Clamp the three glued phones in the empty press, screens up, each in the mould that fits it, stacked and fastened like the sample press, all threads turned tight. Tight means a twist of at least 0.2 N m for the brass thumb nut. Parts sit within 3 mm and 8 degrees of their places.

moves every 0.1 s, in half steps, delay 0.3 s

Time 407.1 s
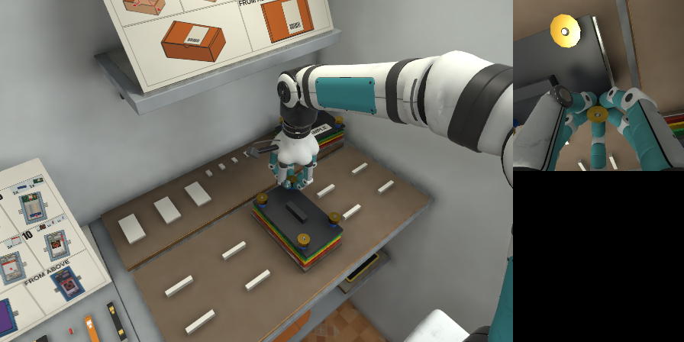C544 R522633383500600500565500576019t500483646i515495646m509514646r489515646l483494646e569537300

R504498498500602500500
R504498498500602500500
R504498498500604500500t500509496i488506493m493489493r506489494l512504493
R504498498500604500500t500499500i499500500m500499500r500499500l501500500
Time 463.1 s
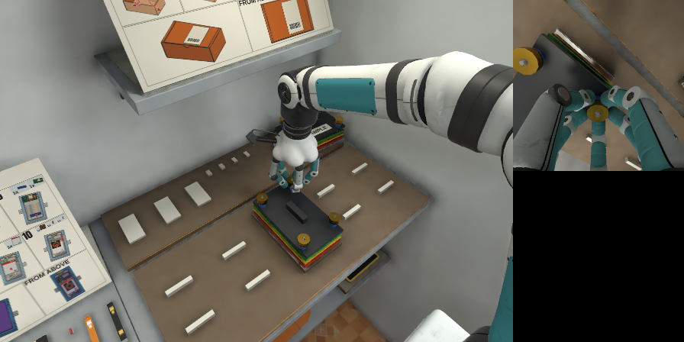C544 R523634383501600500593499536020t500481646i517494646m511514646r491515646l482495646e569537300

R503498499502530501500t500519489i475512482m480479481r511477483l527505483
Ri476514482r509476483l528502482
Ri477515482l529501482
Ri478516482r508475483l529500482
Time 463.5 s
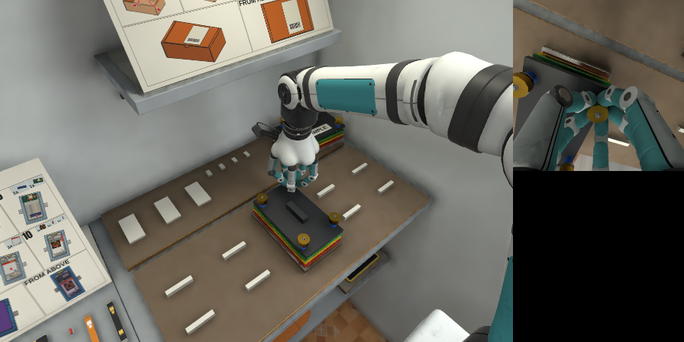C544 R522634384500600500600500507018t500482646i514491646m512512646r494516645l482498646e569537300

hold
Ri478517482m479481482r507475484l529499482
R501496498500508500500
R501496498500522500500i478518482m479481481r506474484
R501496498500524500500i478519482m478482481l530498482
hold
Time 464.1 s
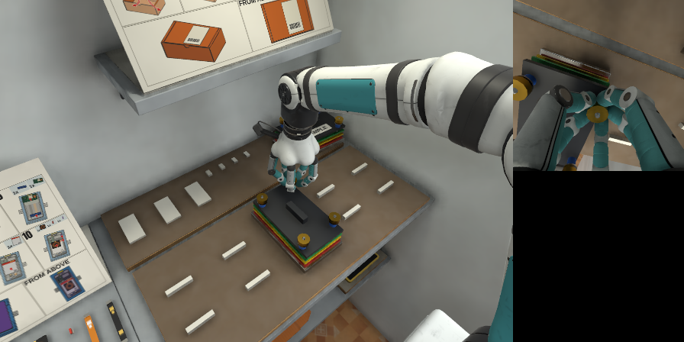C544 R523634384500600500600500505018t500482646i514492646m511512646r494515645l482497646e569537299

Ri479520481r505473483l530497481
hold
Ri479521482m478482481r504472484
R501496498500506500500
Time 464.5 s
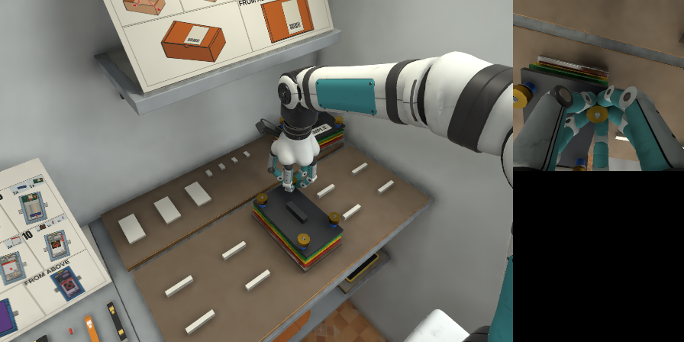C544 R523634384500600500600500493018t500482646i514492646m511512646r494516645l482497646e569537300

R502496497500516500500i480522482r503472484l530498481
R502498497500518500500
hold
Ri480523481r502471483
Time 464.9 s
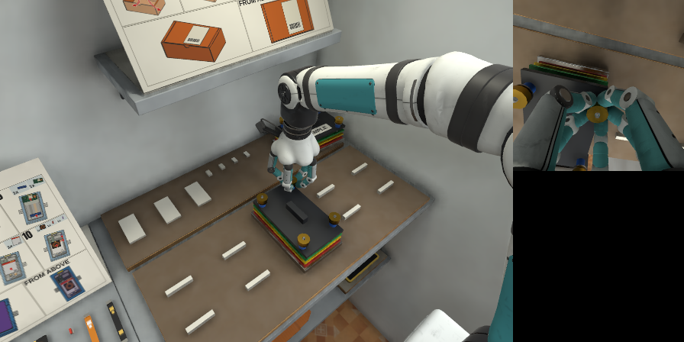C544 R523634384501600500600499491018t500482646i514493646m510513646r493515646l482495646e569537300

hold
hold
R502498497500512500500t501518489r501471483l531499480
R502498497500518500500
R502498497500514500500
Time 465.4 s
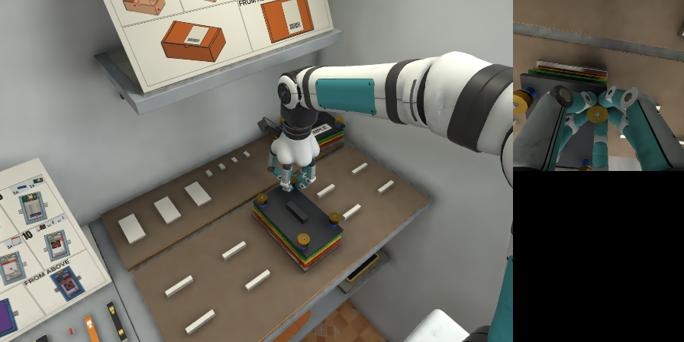C544 R523634384501600500599499486018t500483646i515494646m510513646r493515646l483495646e569537300

hold
hold
Rt501514492i481515486m485484487r504478487l524501486
R501498498499502502500t500505498i494505496m494495496r501493497l509500496
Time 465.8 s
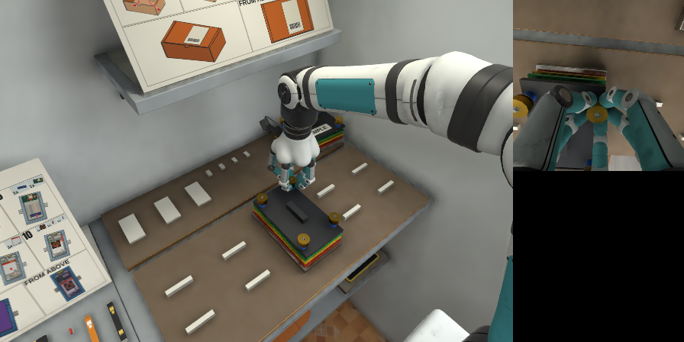C544 R523634384501600500598499479017t500482646i515495646m509513646r492515646l483494646e569537300

Rt500499500i501500500m500501500r499500500l500499500
R502494497500500500500r499500500l500499500
R502480497m500501500r498500500l500499500
R501464498i499502499m498499499r500498499l501500499
R505458496t500499499i500501499m500500499r499500499l499500499
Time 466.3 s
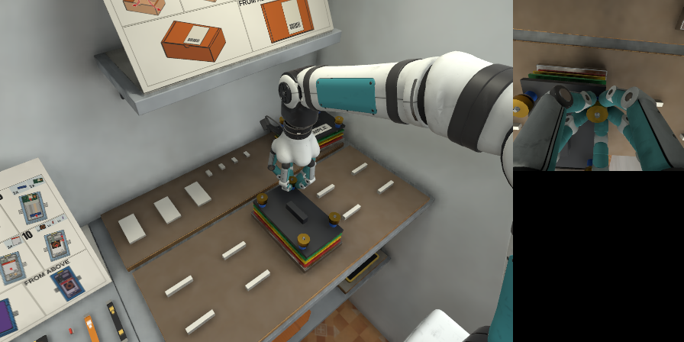C544 R523634384500600500598500479021t500481647i517493646m511514646r493517646l481495647e569537300

R508462491t500495500i505499500m503504500r496503500l495498500
R512468488500502500500t500491500i509497500m506508500r493507500l492497500
R512470488t500489501i512496501m508511501r491509501l489497501
R511472486t500488501i513496501m508511501r491510501l489497501
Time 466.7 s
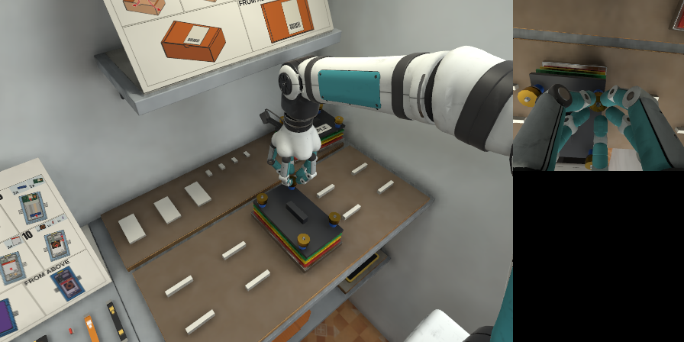C544 R523628383500600500598500479021t500481646i517494646m510514646r492516646l482494646e570537298

R511472486t500488501i513496501m508511501r491510501l488496501
R514472485t500488500i512496500m508510500r492509500l488496500
R514472485i509497500m506508500r494507500
R511472486
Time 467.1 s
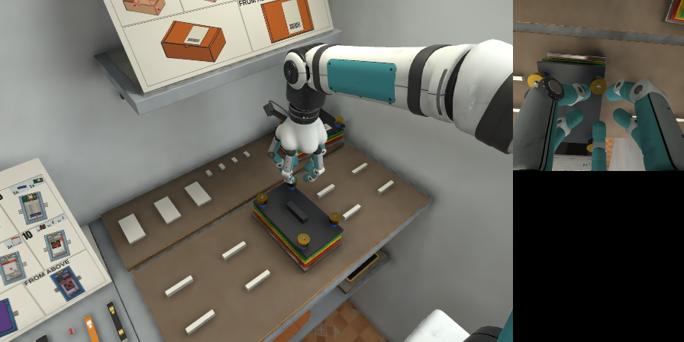C544 R525621380500600500598500478049t500467647i530490647m518526647r482526647l470490647e573535293

R511472486500502500500
R513470487i501500500
R514470485
R514470485
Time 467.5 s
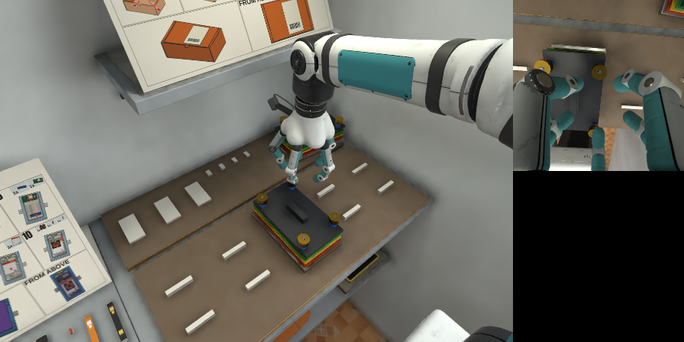C544 R527615377500600500597500478069t500457647i540487647m525535647r475534647l460487647e576534289

R513472487
R508482491
hold
hold
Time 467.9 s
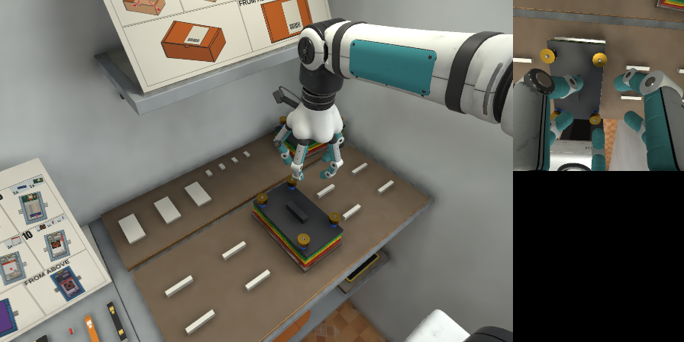C544 R529609374500600500597500477070t500457647i541487647m526535647r475535647l459487647e577534286

hold
hold
hold
hold
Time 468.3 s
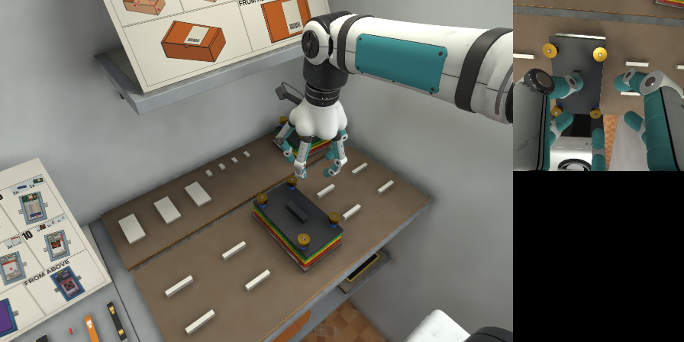C544 R530607373500600500597500477070t500457647i541487647m526535647r475535647l459487647e578534284

hold
hold
hold
hold
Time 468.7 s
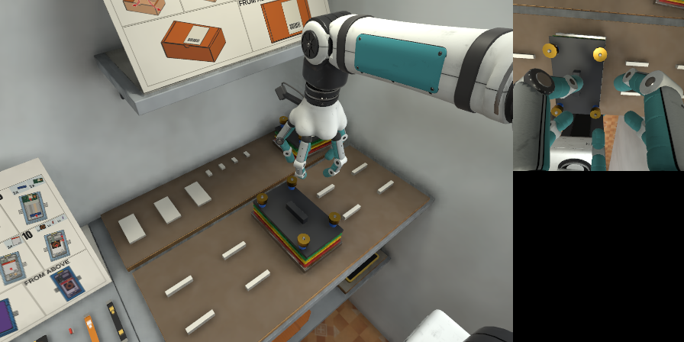C544 R530607373500600500597500477070t500457647i541487647m526535647r475535647l459487647e578534284

hold
hold
hold
hold
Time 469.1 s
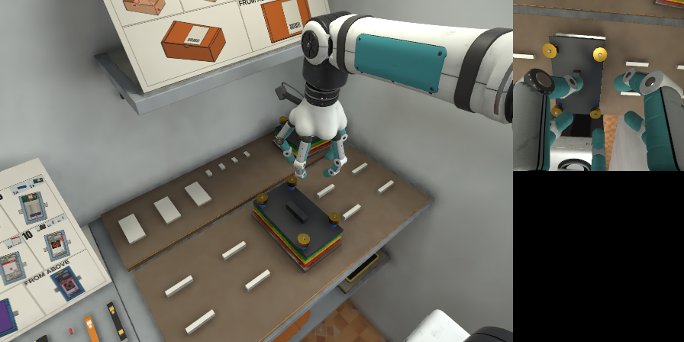C544 R530607373500600500597500477070t500457647i541487647m526535647r475535647l459487647e578534284

done
